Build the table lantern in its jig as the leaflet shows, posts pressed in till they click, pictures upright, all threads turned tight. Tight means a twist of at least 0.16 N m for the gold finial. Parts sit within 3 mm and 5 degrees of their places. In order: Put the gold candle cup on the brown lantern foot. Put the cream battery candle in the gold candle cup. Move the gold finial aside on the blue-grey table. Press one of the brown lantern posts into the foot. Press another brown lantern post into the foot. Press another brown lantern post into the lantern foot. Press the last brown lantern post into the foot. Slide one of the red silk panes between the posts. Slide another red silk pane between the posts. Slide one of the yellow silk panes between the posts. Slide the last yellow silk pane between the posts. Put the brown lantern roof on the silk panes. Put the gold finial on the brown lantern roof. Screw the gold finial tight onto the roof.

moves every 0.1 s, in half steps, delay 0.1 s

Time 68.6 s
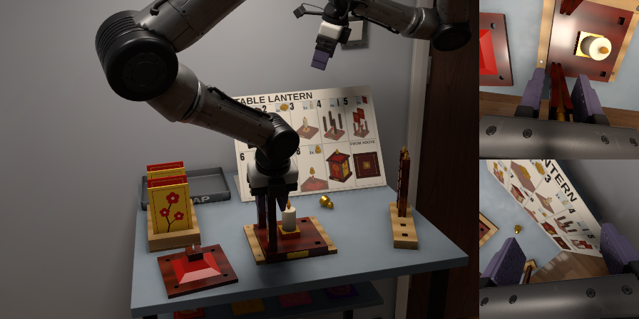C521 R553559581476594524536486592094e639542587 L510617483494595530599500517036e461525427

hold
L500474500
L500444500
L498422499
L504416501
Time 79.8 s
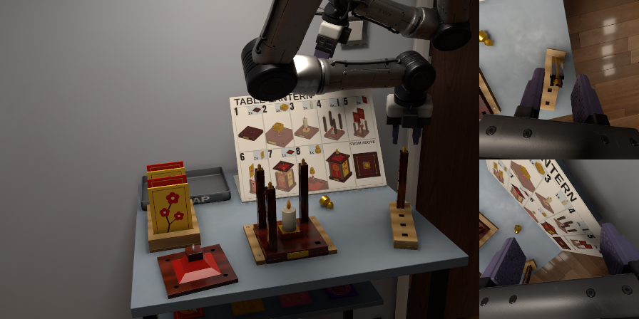C521 R553559581476594524536486592094e639542587 L594599526507595531597500477036e512545492

L500524500
L500548500e509524471
L501562498e515536457
L501564496e515530463
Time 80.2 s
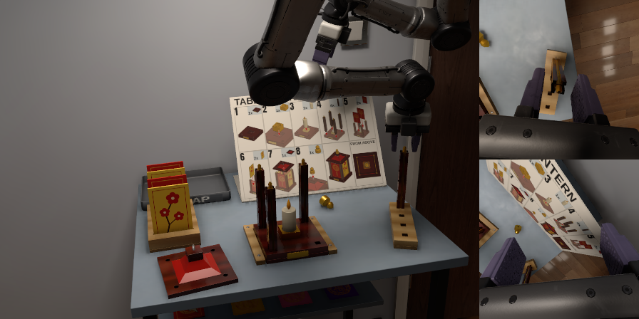C521 R553559581476594524536486592094e639541587 L594606526507595531597500478036e513549487

L500562500e513520477
L500552500
L500530500
L501510498
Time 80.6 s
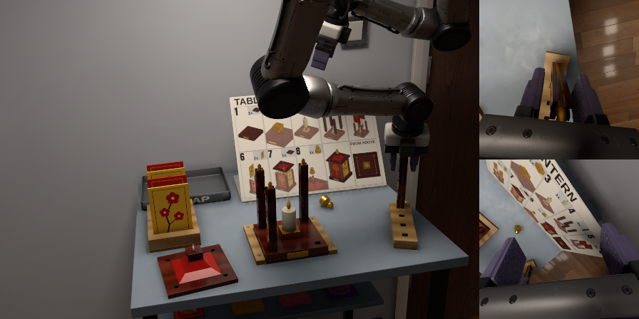C521 R553559581476594524536486592094e639542587 L594617525507595531597500478036e516552484

hold
L500500500501500498464
hold
hold
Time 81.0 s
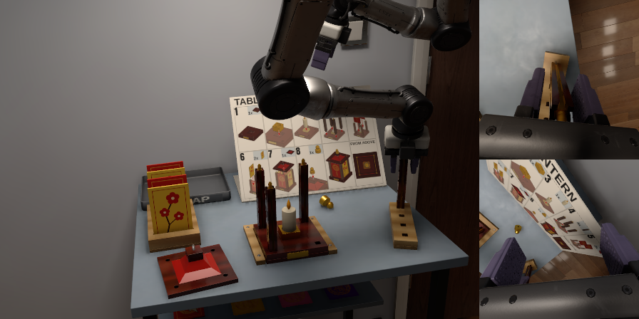C521 R553559581476594524536486592094e639542587 L594617525508595531597499478036e516552484

hold
hold
hold
hold
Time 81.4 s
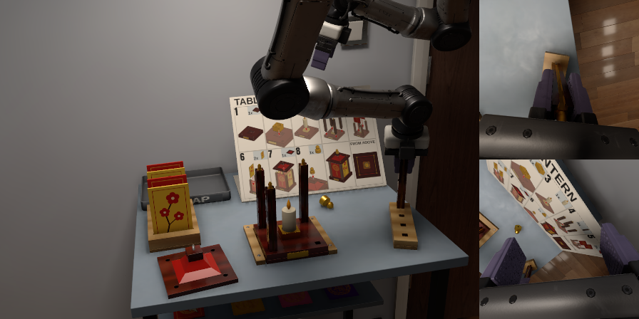C521 R553559581476594524536486592094e639542587 L594617526508595531597499478018e516552484

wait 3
L497478497
L488458492500498500500
L463460476499494502500
L437478458499488502500
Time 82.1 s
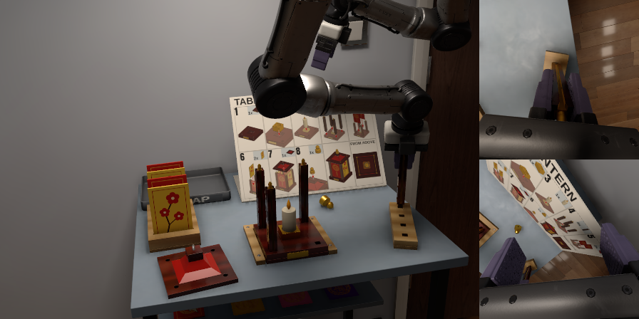C521 R553559581476594524536486592094e639542587 L593613525508595532598499478018e514551484

L422492447500484500500
L416498445500484500500
L416502445500484500500
L415504443498482499500
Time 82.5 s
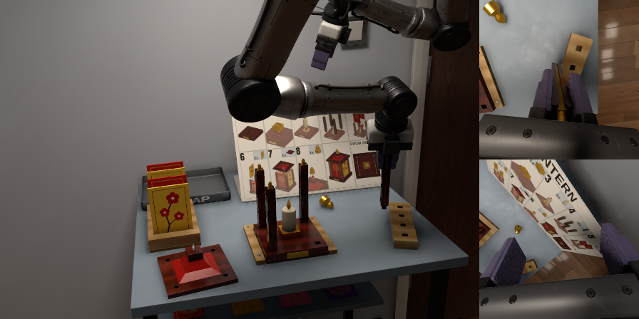C521 R553559581476594524536486592094e639542587 L576610514504595532599500489018e496550472

L413506440498482499500
L411506442499482502500
L411506442499482502500
L415506443500482500500
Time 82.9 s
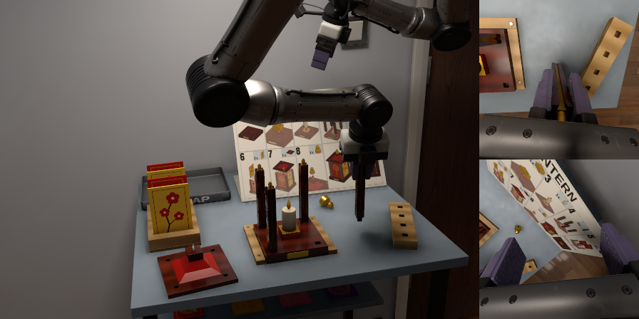C521 R553559581476594524536486592094e639542587 L557611502500595532600500502018e482546456

L417506444500484500500
L418506446500484500500
L432504455500486500500
L452502467500490500500
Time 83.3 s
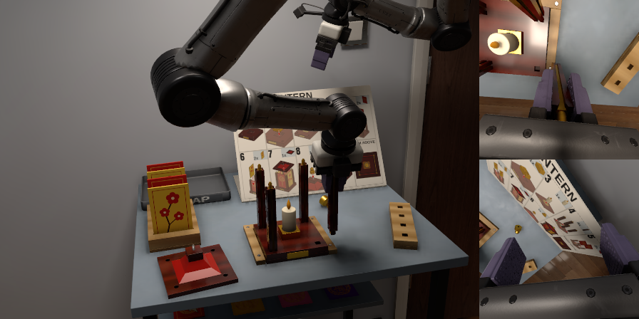C521 R553559581476594524536486592094e639542587 L540612490496595531599499514018e472539441

L474502484
L491502495499498502500
hold
hold
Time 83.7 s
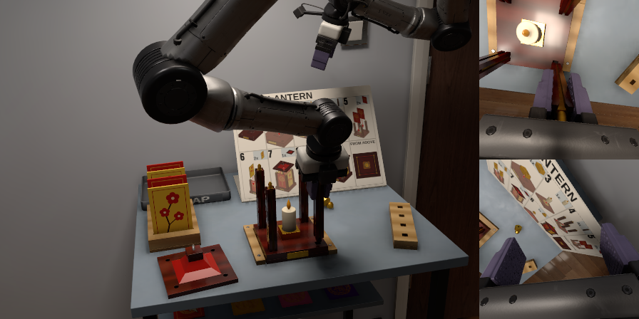C521 R553559581476594524536486592094e639542587 L535612487495595531598500517018e470538438

L499502504
L498506506
L498510506502500501500
L499512502
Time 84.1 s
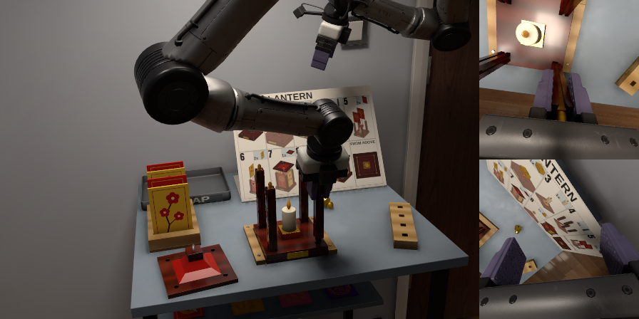C521 R553559581476594524536486592094e639542587 L535613488494595531598500518018e471538438

L500516500
L500522500
L499526502
L501524504
